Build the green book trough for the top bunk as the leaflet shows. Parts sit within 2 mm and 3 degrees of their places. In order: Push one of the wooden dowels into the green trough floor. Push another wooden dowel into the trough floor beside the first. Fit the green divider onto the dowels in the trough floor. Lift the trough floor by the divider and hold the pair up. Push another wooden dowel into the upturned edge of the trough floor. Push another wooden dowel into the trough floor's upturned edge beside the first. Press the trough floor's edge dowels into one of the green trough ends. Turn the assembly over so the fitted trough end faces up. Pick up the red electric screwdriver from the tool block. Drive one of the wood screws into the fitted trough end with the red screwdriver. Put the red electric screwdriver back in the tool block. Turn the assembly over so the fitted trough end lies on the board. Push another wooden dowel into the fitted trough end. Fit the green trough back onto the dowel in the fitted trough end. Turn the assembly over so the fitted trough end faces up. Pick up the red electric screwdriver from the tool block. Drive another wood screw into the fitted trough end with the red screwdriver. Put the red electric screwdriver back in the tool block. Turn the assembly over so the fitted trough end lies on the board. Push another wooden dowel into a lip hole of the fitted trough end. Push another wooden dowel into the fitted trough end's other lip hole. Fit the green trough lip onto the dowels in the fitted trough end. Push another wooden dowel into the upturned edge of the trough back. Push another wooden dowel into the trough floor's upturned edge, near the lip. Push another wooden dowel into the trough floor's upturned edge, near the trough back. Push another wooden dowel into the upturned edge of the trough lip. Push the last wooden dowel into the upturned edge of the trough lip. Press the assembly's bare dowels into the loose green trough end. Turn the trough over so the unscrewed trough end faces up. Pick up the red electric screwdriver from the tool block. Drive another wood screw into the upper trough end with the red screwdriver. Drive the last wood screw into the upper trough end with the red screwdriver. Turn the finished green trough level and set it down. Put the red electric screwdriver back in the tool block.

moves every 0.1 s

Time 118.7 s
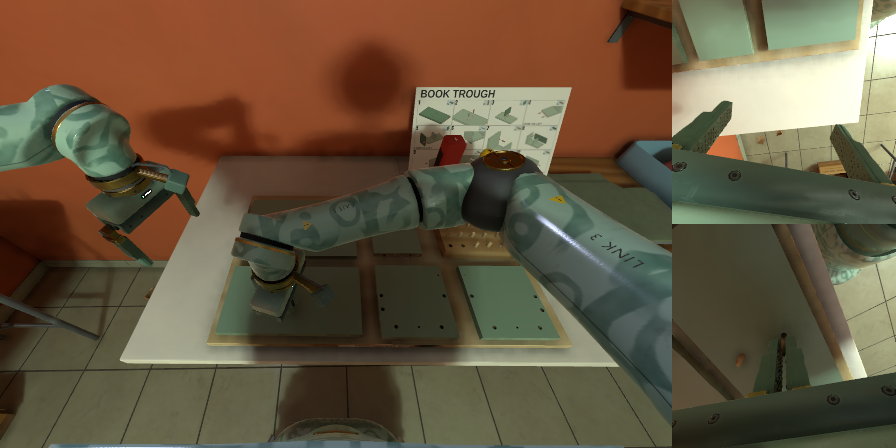C550 R475623300500600500473500404006e546550306 L421595322500600500465500406110e371528271 E500550

hold
hold
R501500500
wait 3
R500501499
R501504499
R501505499
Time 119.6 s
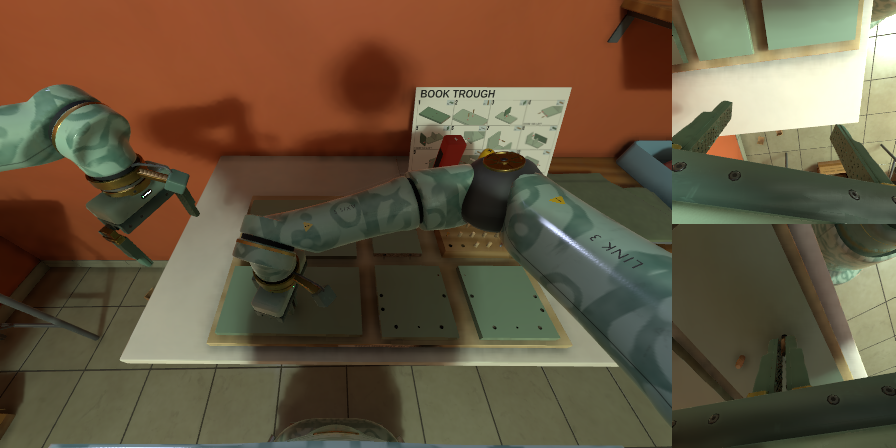C550 R476624300500600500473500404006e546551306 L421595322500600500465500406110e371528271 E500550

R500505500
R500505500
R500505499
hold
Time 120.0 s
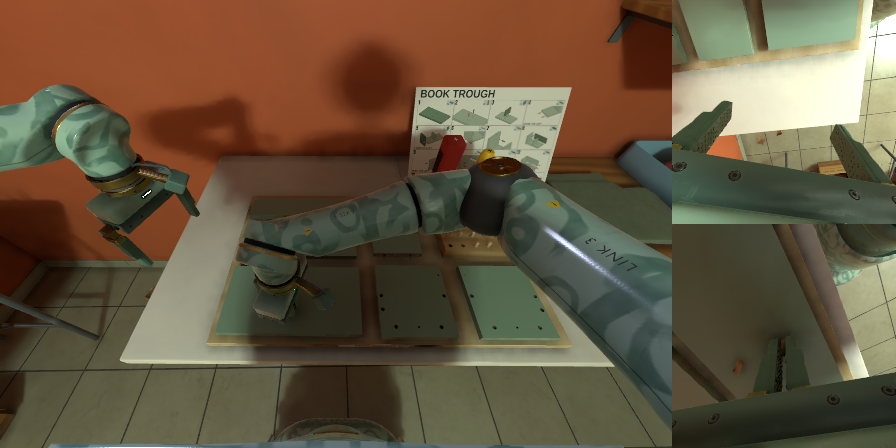C550 R476626300500600500473500404006e546552306 L421595322500600500465500406110e371528271 E500550

hold
hold
R500501500500500500510
R500501500500500500508
hold
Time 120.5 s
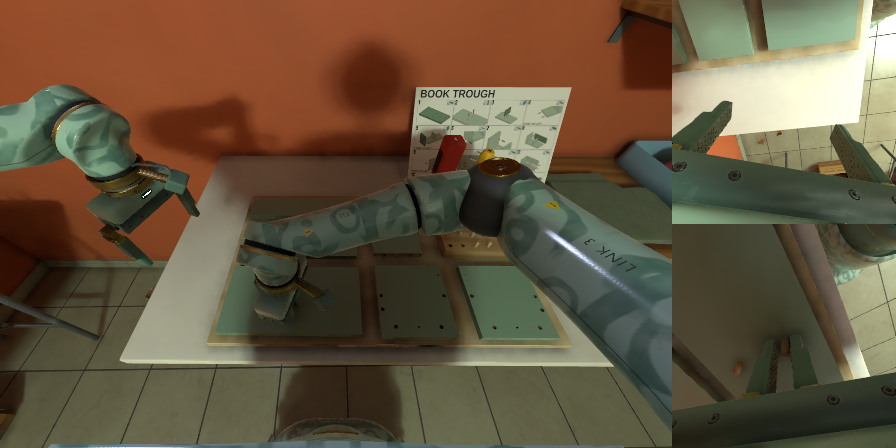C550 R476626300500600500473500404014e546553306 L421595322500600500465500406110e371528271 E500550

hold
R501494499
R501486499
R500485500
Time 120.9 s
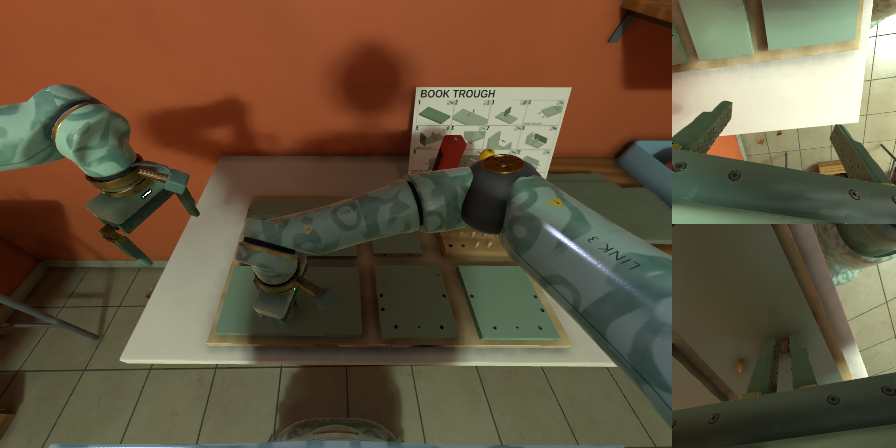C550 R476625300500600500473500404014e546551306 L421595322500600500465500406110e371528271 E500550

R500491500
R500497499
hold
R500500499500500500486
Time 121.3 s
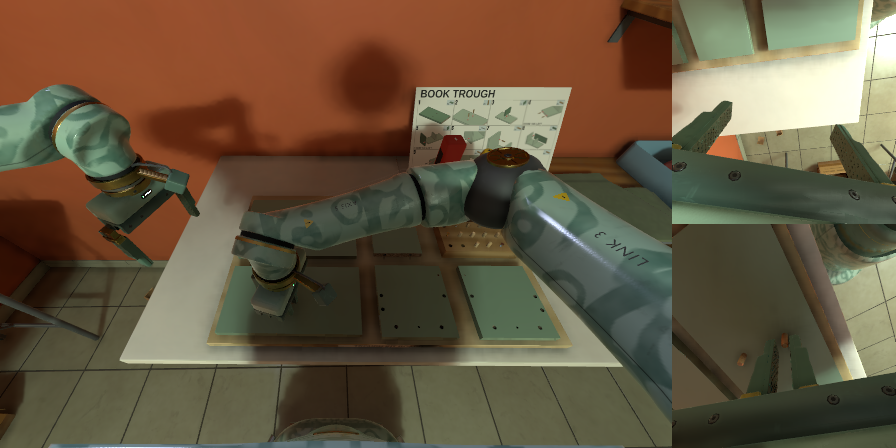C550 R476621300500600500473500404014e546549306 L421595322500600500465500406110e371528271 E500550

hold
hold
hold
hold
R498500498
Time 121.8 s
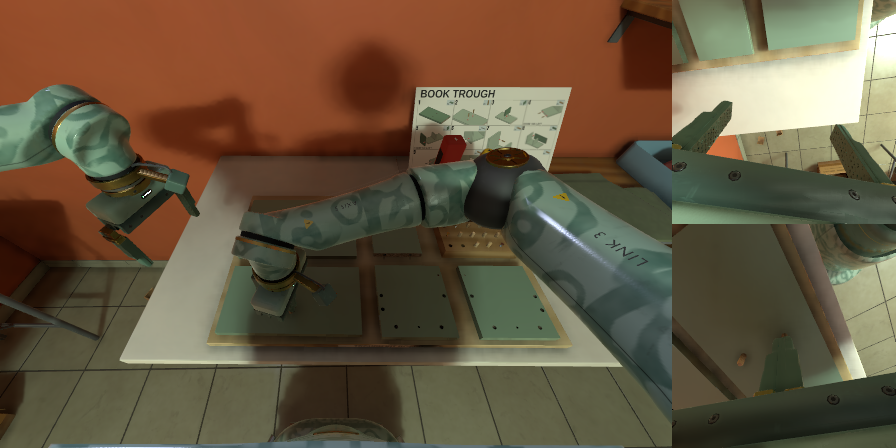C550 R476622300500600500473500404000e546550306 L421595322500600500465500406110e371528271 E500550

R496502497
R497506497
R499510499
R500511500
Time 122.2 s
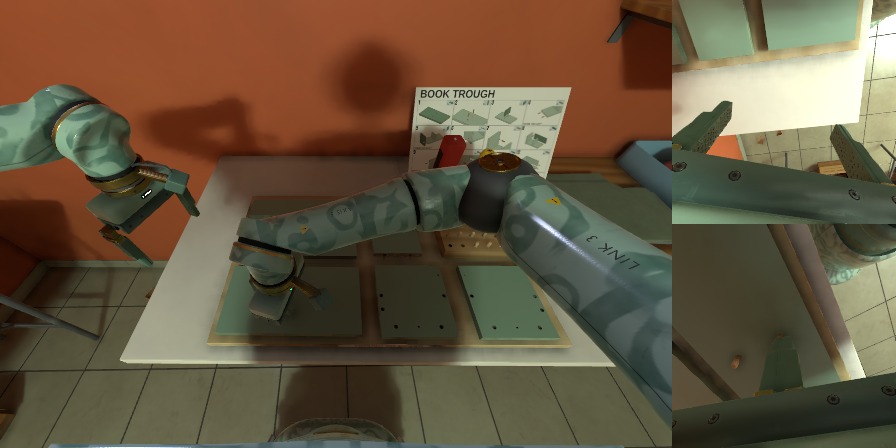C550 R475624299500600500473500404000e545551306 L421595322500600500465500406110e371528271 E500550

R500513500
R500511499
hold
hold
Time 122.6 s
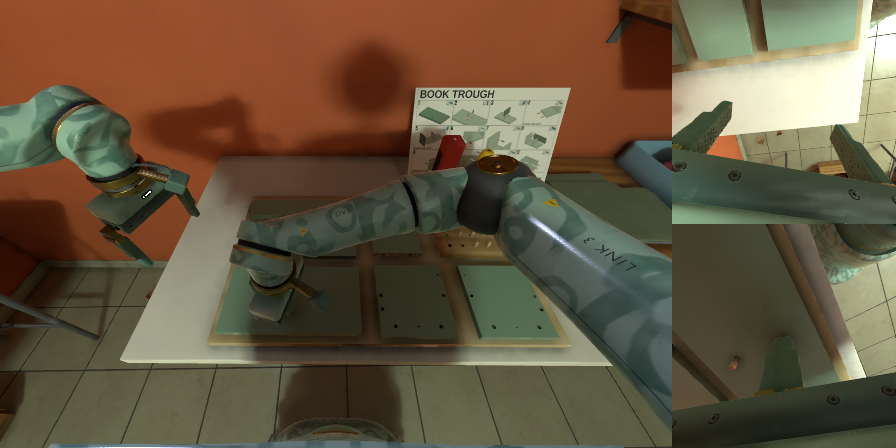C550 R474624299500600500473500404000e544552306 L421595322500600500465500406110e371528272 E500550

hold
hold
hold
R501505500 L506490505501506497460
